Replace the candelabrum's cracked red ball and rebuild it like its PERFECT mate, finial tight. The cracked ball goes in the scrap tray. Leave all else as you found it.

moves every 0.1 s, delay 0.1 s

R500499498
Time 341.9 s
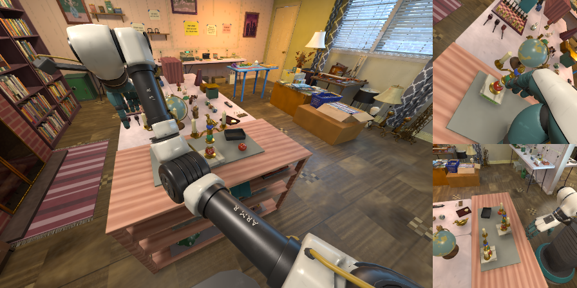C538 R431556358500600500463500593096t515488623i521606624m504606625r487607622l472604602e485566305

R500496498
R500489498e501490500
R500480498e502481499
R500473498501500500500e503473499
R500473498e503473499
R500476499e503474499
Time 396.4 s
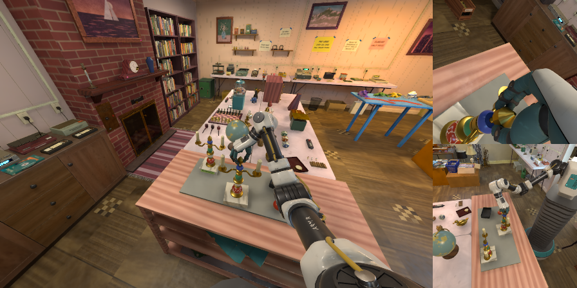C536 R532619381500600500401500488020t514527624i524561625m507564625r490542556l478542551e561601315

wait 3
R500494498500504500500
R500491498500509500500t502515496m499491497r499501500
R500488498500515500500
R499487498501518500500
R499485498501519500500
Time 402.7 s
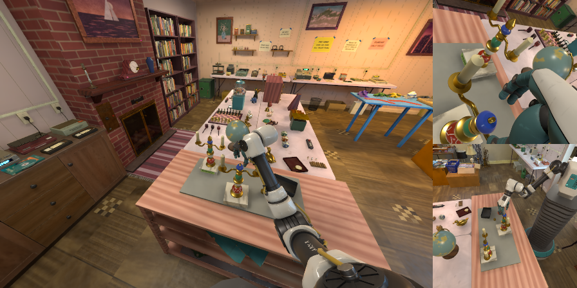C536 R533618382500600500463500593054t515512624i524580625m506582625r490540566l479539560e561618300

hold
hold
R499514498
R499527498t500507500i500494500m500494500
R499528498t500513500i500488500m500488500
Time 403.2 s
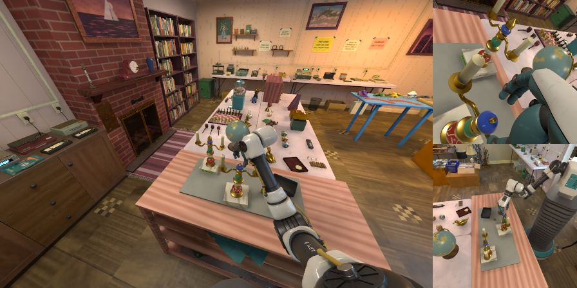C536 R532622382500600500463500593054t515512624i524580625m506582625r490540566l479539560e561621297

R500515499i500488500m500488500
R499506499t500510500i499488500m500488500
Rt500509500i499489500m500488500
Rt501502499i499499499m500500499
Rt501510498i499499499m500499498r500500497l500500498
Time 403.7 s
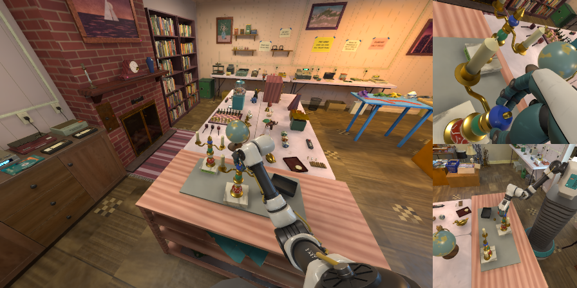C536 R532628382500600500463500593030t514522625i524566626m506567627r490540566l479539560e561622295

Rt502517496i499497498m500497497l501500497
Ri499494498m500494497
Rt501517496i499490498m500491498r500500497l501501497
hold
R499499499r500500497l500500498
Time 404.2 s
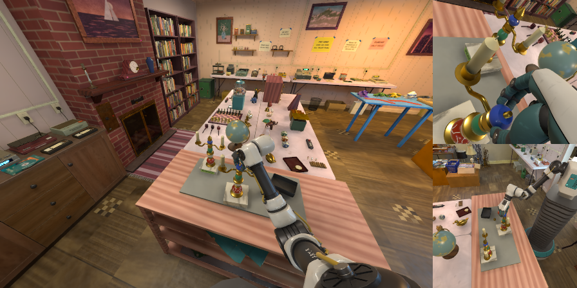C536 R532628382500600500463500593029t515524624i524568625m507569625r490540562l479539557e561622295

Rm499491497r500501497l500500498
hold
R500492499r500501497l500501498
R500478499
R500463501
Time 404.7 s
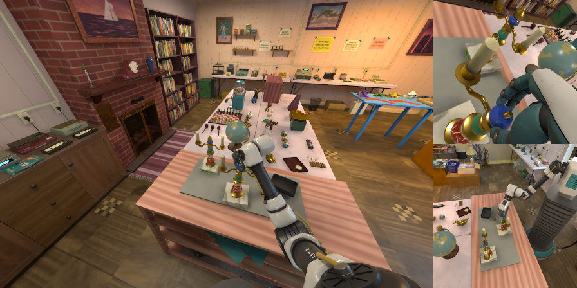C536 R533628381500600500463500593029t515524624i524567626m506568625r490541558l479540553e561622295

R500455502m500492497r500501499l500501498
R503460510500502500500
R507472523500504500500
R509486537500506500500r500501499
R508494548500508500500
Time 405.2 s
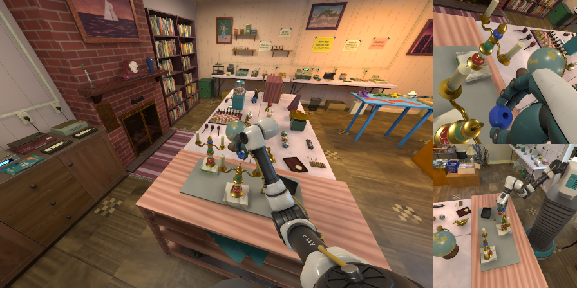C536 R534611386500600500466500594029t515524624i524567626m506568625r490542557l478541551e559614305

R499497554500510500500
R485498553501511499500
R468498546501511499500
R454497535501511499500
R447500525502510499500
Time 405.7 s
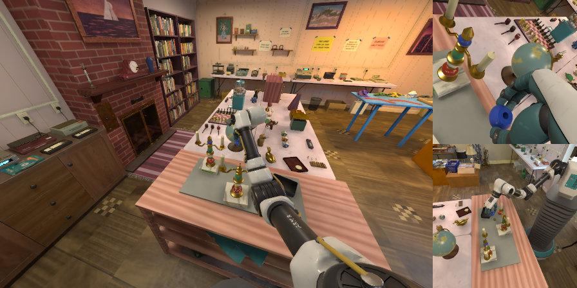C536 R531610411499600499481501598029t515524624i524567626m506568625r490543556l478541551e540600318

R444505517502510499500
R445515509501511499500
R450526501501512500500
R460538492501511500500
R471547485501510500500
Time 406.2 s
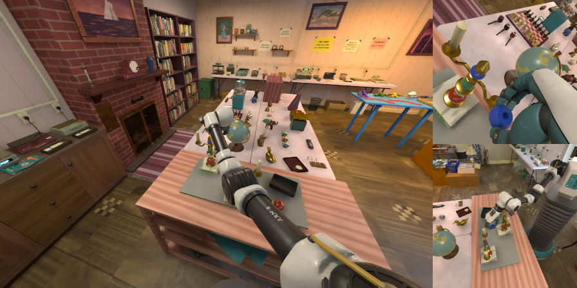C536 R506616420500600499500501600029t515524624i524567626m506568625r490543556l478541551e519590320

R481551479501510500500
R488552476501509500500
R491552474500509500500
R491552474500508500500
R491552475500508500500
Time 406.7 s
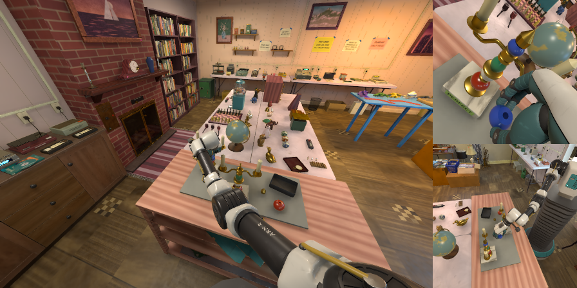C536 R496642411500600500517500599029t515524624i524567626m506568625r490543556l478541551e512604309

R491553475500508500500
R492552476500509500500
R492551477500508500500
R494547482501506500500
R496543488
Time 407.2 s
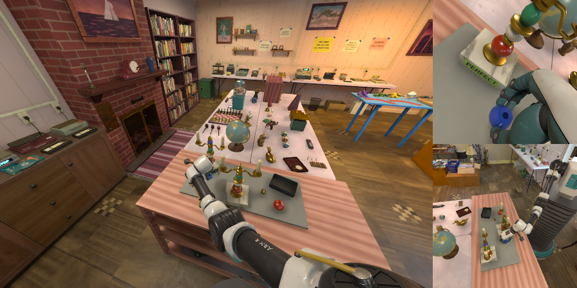C536 R492672398500600500532500595029t515524624i524567626m506568625r490543556l478541551e510614299

R498533495500501500500t500517496
R499523498
R500511499
R500504498
hold
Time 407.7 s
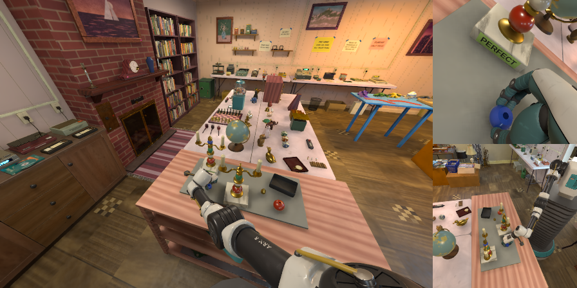C536 R491685396500600500533500594029t514524624i524567626m506568625r490543556l478541551e509611301

hold
R499498499500501500500t501513497i499494498m500494498
Rt500504499i500498499m500498499
Rt500499500i500501500m500501500
R500498499500499500500t500497500i500503500m500503500
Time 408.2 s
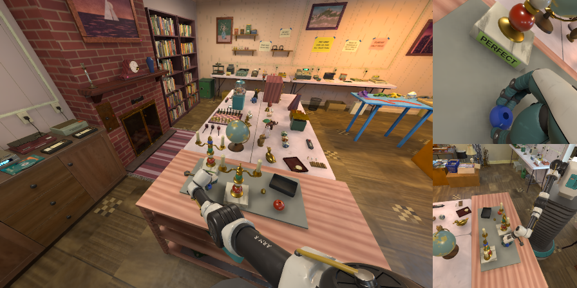C536 R491686397500600500534500594030t514524624i524567625m506569625r490543556l478541551e509611302

Rt500495500i500505500m500505500
R500496499t501489500i500513500m500512500r500500503l500499503
R500484500t501492500i500511500m500509500r500499504
R501471503t501497500i500505500m500504500r500498507l501498506
R505458512501501500500r500499504l501499503
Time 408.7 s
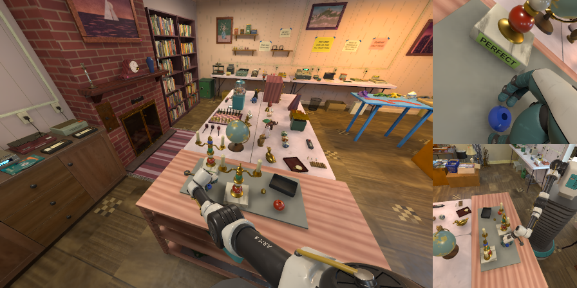C536 R491682397500600500533500594052t514513624i524580625m506580625r490542559l478540553e510612300

R508451521r500501504
R510447527r500500502l500500502
R511447527
R514446523r500499501
R517445518r500499501l500500502
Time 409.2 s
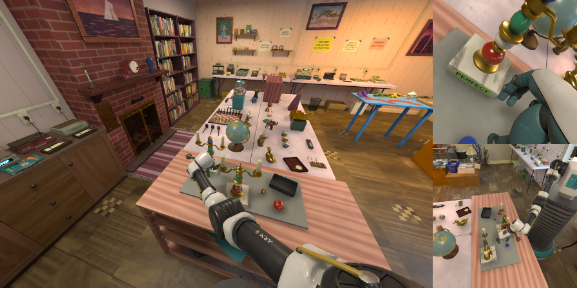C536 R495661407500600500534500594049t515515624i524579625m506579625r490541564l478539557e511606307

R521445511500499499500r500499501
R523445505500497499500r500500501
R527447497500496500500
R529449491500496500500
R532454482499496500500
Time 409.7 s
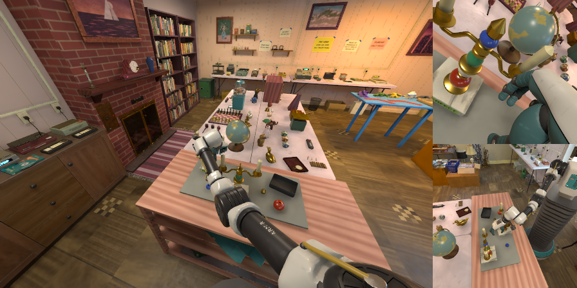C536 R508632412500600501530499595049t515515624i524579625m506579625r490540566l478539559e518604312

R534461474499495500500
R535474464500495500500
R535487457500496500500
R532502453
R528510452499498499500
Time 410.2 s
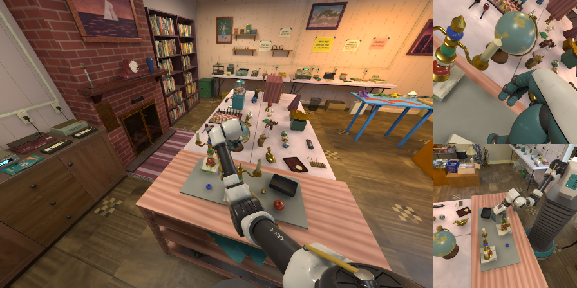C536 R523619399500600501524499597049t515515624i524579625m506579625r490541566l478539559e528613307

R521514459
R515511470499499500500
R508507483
hold
hold
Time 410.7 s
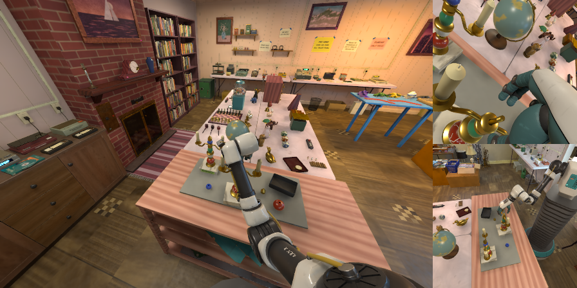C536 R533624382500600500521500598049t515515624i524579625m506579625r490541566l478539559e540624296

hold
hold
hold
R500513499
R500527499t500506500i500494500m500494500
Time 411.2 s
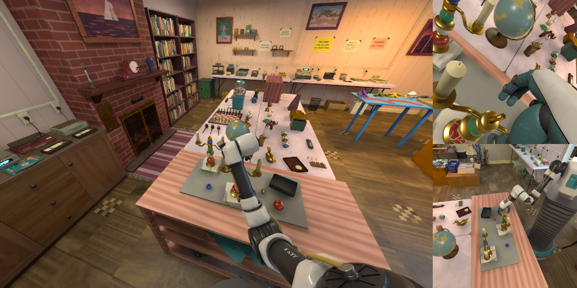C536 R533626382500600500522500598049t515515624i524579625m506579625r490541566l478539559e541625295

R500528498t500512500i500488500m500488500
R499515499t500512500i500488500m500488500
R499506499t500511500i500487500m500487500
Rt501500500i499499500m500500499
Rt501508498i499498499m500498498r500500499l501500499
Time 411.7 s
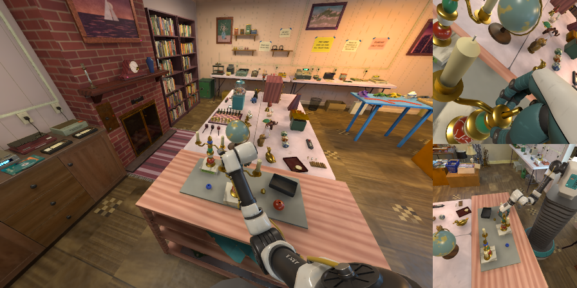C536 R533634382500600500522500598027t514524625i525566626m506565626r490541566l478539559e542627291

Rt502518494i498495497m500495496r500500497l501500497
Rt502522494i499491497m500492497
Rt502519494m500492497r500500497
Rt503521494i499488497m499489497r500500497l501500498
Rl501501498
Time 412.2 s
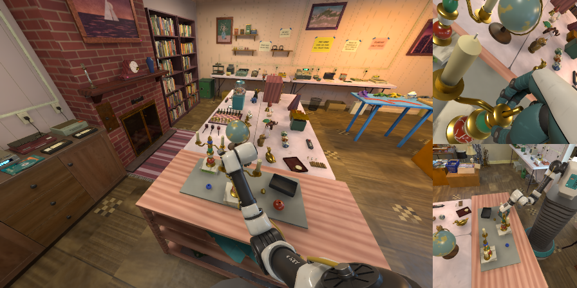C536 R533634382500600500521500598025t514526624i524566625m506566624r490540562l479539556e542627291

Rr500500497l500501498
Rl500500498
Rm500491497r499500497l500500498
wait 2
Rr500501499l500501498
R499499500
hold
Rr500501499l500501499
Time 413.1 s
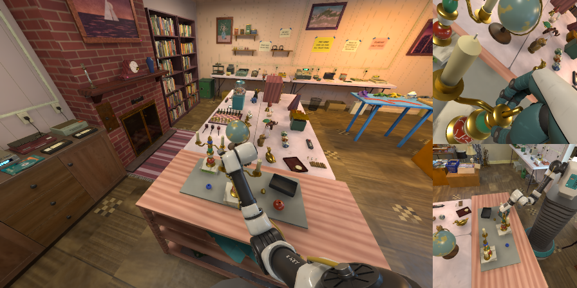C536 R533634382500600500521500598025t514526624i524566625m506565625r490541557l478541551e542627291

hold
hold
R499485499r500502499
R499469499
R500452500
R499446500
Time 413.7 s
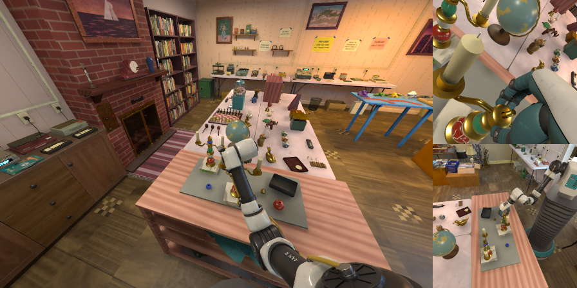C536 R533628381500600499521501598025t515526624i524566625m506565625r490543556l478542550e541626293

R496452501501498500500
R491469504501496500500
R484497509500493500500
R477519514500489500500
R472533518500486500500
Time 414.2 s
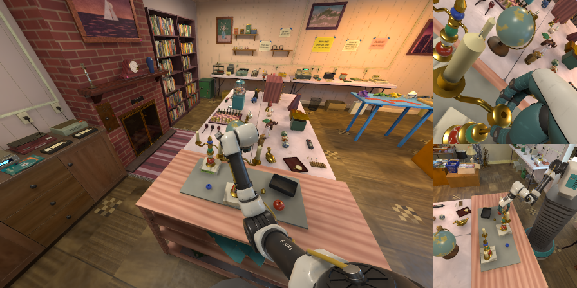C536 R529617384500600499515501599025t515526624i524566625m506565625r490543556l478542550e537620301

R468539519501485500500
R466541518501484500500t501522493
R465543516501484500500
R464542513501484501500
R464541509501484501500
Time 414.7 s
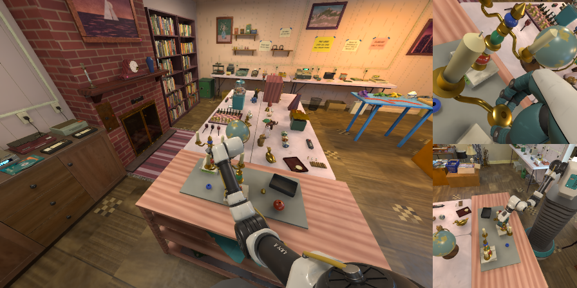C536 R513639394501600499488501599025t515526624i524566625m506565625r490543556l478542550e530621298

R462541505501484501500
R461541503501484500500
R464541500501485500500
R469538499502488500500
R480534498501492501500
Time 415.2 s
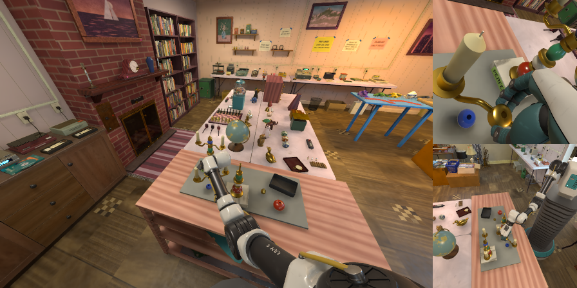C536 R496662396501600499462501593025t515526624i524566625m506565625r490543556l478542550e522620297

R489526498501496501500
R497513499
R499502499
hold
hold
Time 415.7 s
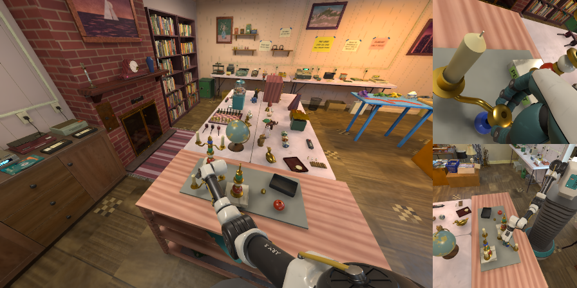C536 R491673396500600500457500590025t515526624i524566625m506565625r490543556l478542550e520619297

hold
hold
hold
R500495499
R500494499
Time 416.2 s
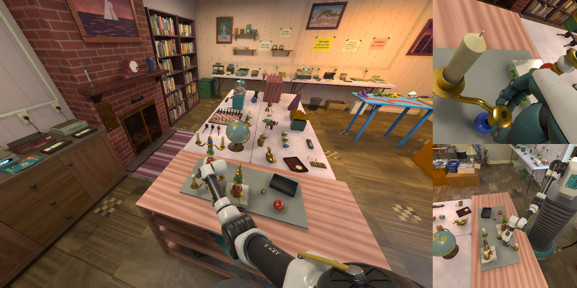C536 R491673396500600500457500590025t515526624i524566625m506565625r490543556l478542550e520619297

hold
hold
hold
R500503498
R500509498
R500513497
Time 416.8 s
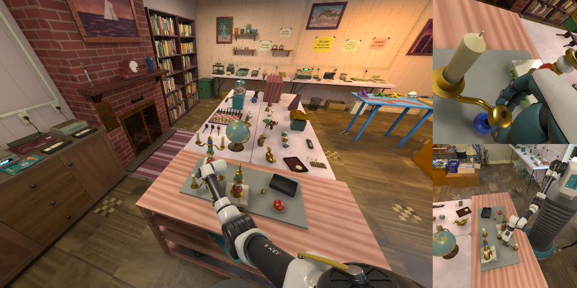C536 R492673397500600500457500590025t515526624i524566625m506565625r490543556l478542550e520619298

R500512498t501516496i498491498m500493497
R500508498t500505499i499497499m500498499
R500504499t500499500i500501500m500501500
R499499499t500497500i500503500m500503500
Rt500495500i500505500m500505500
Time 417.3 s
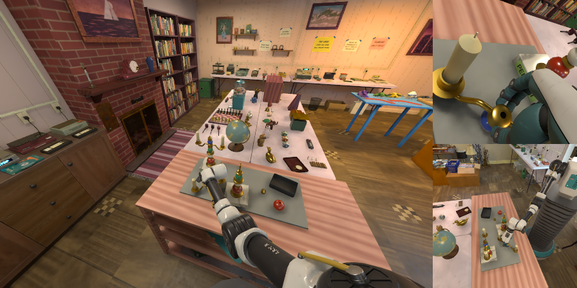C536 R492679396500600500457500590027t514525624i524567626m506566625r490543556l478542550e520619298

Rt501490500i500511500m500512500r500498504l500498504
Rt501492500i500509500m500509500l500499503
R500500498t500496500i500505500r500498507l501498506
Rr500499504l501499503
Rr500500504l500500502
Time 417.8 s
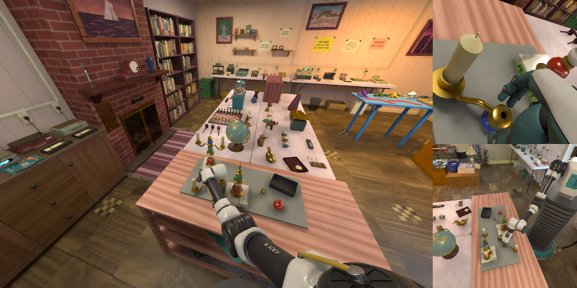C536 R492680397500600500457500590047t515515624i524578626m506577625r490541561l478540555e520619298

R500500497r500500502l500500502
Rr500500502
Rr500500502
R500498499l500500502
Rr500499501
hold
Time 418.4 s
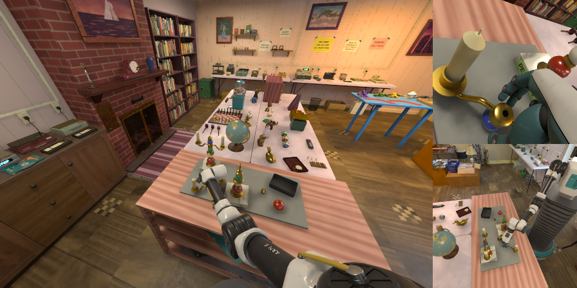C536 R492680396500600500457500590047t515516624i524577626m506577625r490541565l478539559e520619298

R500492499l501500501
R502479498
R508464496t500499500i499502500m501502500
R516453493500501500500
R523449490
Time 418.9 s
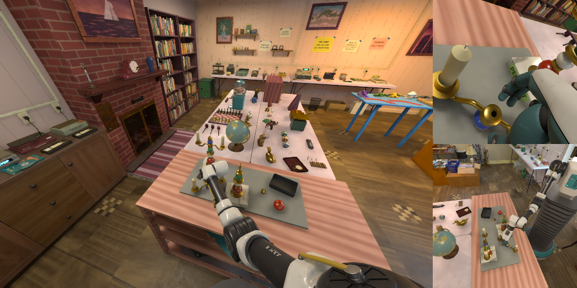C536 R495669395500600500458500591048t515515624i523579626m506579625r490540566l479539560e523622296

R526446489500502500500
R527447489
R527447489
R530449488499501500500
R534451487499502500500
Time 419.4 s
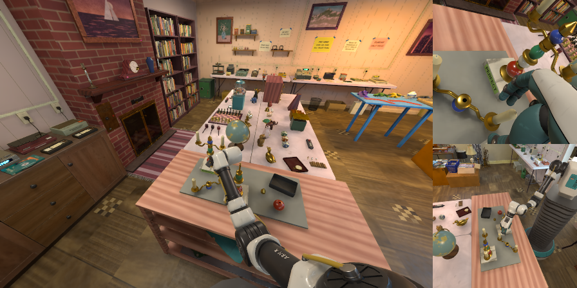C536 R507645391500600501460499591049t515515624i523579626m507579625r490540566l479539560e530624295

R539458485
R545466483500502500500
R546478482
R539488485
R526495489499501499500
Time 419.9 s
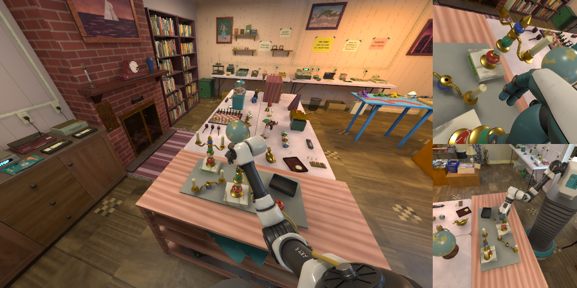C536 R528629383500600501462499593049t515515624i523579626m507579625r490540566l479539560e552623296

R511498494
hold
R499499500500500500500
R499498500
R500500500
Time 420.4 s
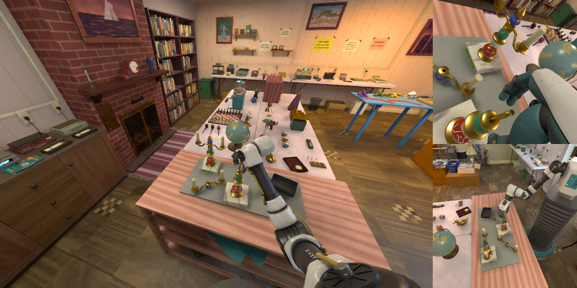C536 R533629381500600500463500593049t515515624i523579626m507579625r490540566l479539560e562622294

R500511500
R500524501t500505500i500495500m500495500
R499526500t500512500i500488500m500488500
R499517500t500512500i500488500m500488500
R499507499t500511500i500487500m500487500
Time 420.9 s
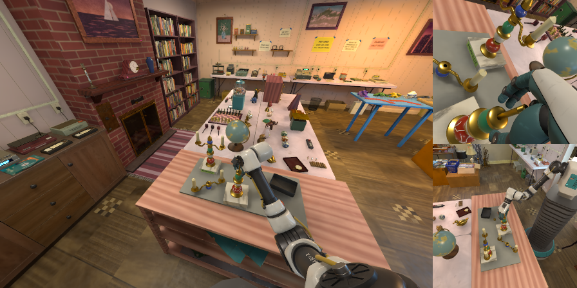C536 R533637382500600500463500593035t515522624i523572626m507571626r490540566l479539560e561624291

Rt500504500i500494500m500494500
Rt501502499i500498499m499499499
Rt501510497i499497498m499497498r500500498l500500498
Rt502517496i499494498m499494497r500500497
Rt502518495i499492498m500492497l500500497
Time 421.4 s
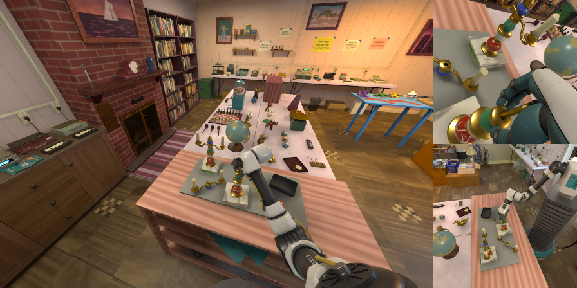C536 R533639382500600500463500593027t515525624i523567625m506566625r490540565l479539559e561625291

Ri499491498m500491497r500500497
Ri499490498r500500497l501500498
Rt501517496l501501498
Rr500500497l501501498
hold
Rr500500497l500500498
hold
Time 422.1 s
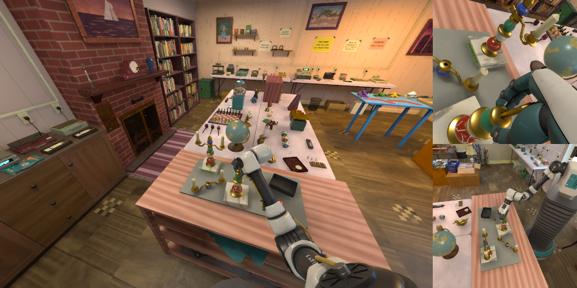C536 R533639382500600500463500593025t515526624i524566626m506566625r491540558l479540554e561625291

R499498500r499501498l500500498
hold
R498498500
Rt501518495i499492497m500492497r500502499l500501499
hold
hold
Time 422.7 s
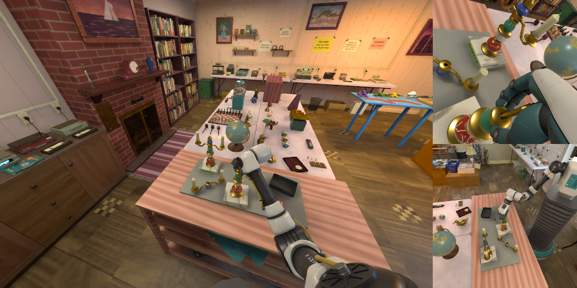C536 R532639382500600500463500593025t515525625i524565626m506566625r490541557l479541552e560625291

R499484499
R499469499
R499453500
R499447500
R497452500
